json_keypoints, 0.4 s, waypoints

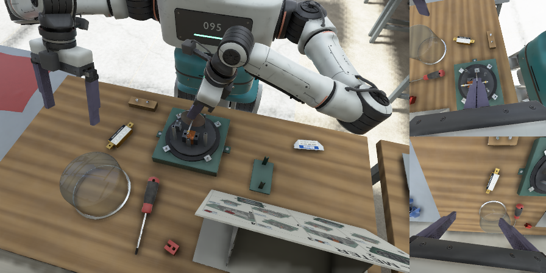R 423 -302 1072, 38 -6 -92, 16 99 0, 128. L 321 -14 1021, -1 -37 -93, -100 3 0, 0. Base. Camera 747 111 1586, -53 -11 -84, -22 97 1
{"right": {"points": [377.6, -294.7, 1183.1, 411.3, -375.0, 1072.2, 435.2, -228.9, 1072.4]}, "left": {"points": [322.3, 29.9, 1132.3, 310.8, -13.8, 1020.7, 331.2, -14.4, 1020.6]}, "base": [0.0, 0.0, 0.000]}

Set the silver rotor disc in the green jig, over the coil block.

{"right": {"points": [377.7, -294.1, 1183.4, 411.4, -374.4, 1072.5, 435.3, -228.3, 1072.8]}, "left": {"points": [322.4, 30.6, 1116.6, 310.9, -14.1, 1005.4, 330.9, -14.7, 1005.4]}}
